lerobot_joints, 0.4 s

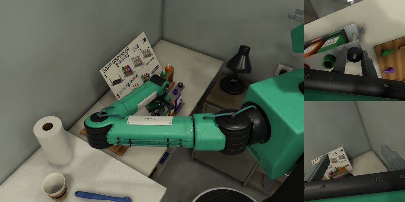R joints 58 110 -55 134 -25 0 -42, 499 -386 531, 89 46 -7, 43 -87 -22, 110. L joints 78 64 -98 120 -104 77 -117, 469 311 156, 1 1 -100, -10 100 1, 28. Torso joints 795. Base. Camera -261 656 1136, 62 -27 -74, -39 -92 1
{"right_j1.pos": 58.2, "right_j2.pos": 109.8, "right_j3.pos": -55.1, "right_j4.pos": 134.1, "right_j5.pos": -24.8, "right_j6.pos": 0.2, "right_j7.pos": -42.2, "right_grip.pos": 100, "left_j1.pos": 78.4, "left_j2.pos": 64.4, "left_j3.pos": -97.9, "left_j4.pos": 120.1, "left_j5.pos": -104.4, "left_j6.pos": 76.9, "left_j7.pos": -116.6, "left_grip.pos": 26, "t1.pos": 795.3, "forward.pos": 0.0, "left.pos": 0.0, "turn_left.pos": 0.0}

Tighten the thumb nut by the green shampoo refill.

{"right_j1.pos": 58.0, "right_j2.pos": 109.9, "right_j3.pos": -54.9, "right_j4.pos": 134.0, "right_j5.pos": -24.7, "right_j6.pos": 0.3, "right_j7.pos": -42.1, "right_grip.pos": 100, "left_j1.pos": 80.6, "left_j2.pos": 64.4, "left_j3.pos": -100.5, "left_j4.pos": 120.2, "left_j5.pos": -103.9, "left_j6.pos": 75.5, "left_j7.pos": -165.1, "left_grip.pos": 0, "t1.pos": 794.5, "forward.pos": 0.0, "left.pos": 0.0, "turn_left.pos": 0.0}
